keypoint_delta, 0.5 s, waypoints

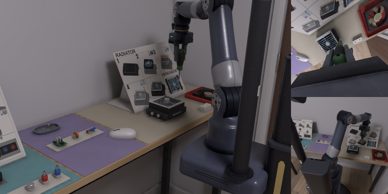R 174 439 1754, 0 100 0, 80 0 59, 32. Base. Camera 692, 1 34 94, 100 -3 0

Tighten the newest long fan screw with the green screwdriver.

R472494500553501490450501510 B500500500
